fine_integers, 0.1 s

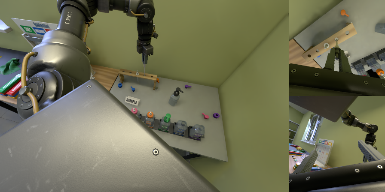R 154 172 263, 14 85 50, 78 -41 47, 110. L 521 434 252, 1 0 -100, -29 -96 0, 12. Base. Head 43 56. Camera 101 48 706, 41 38 -83, 68 -73 0
15436,17175,26250,-7075,-10786,-20563,11000,52063,43368,25192,31071,-4615,85,1163,0,0,0,7487,9845

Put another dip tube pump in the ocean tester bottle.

15471,17179,26269,-7087,-10785,-20560,11000,51672,41918,30171,31078,-4617,-16,855,7,0,0,7476,9844
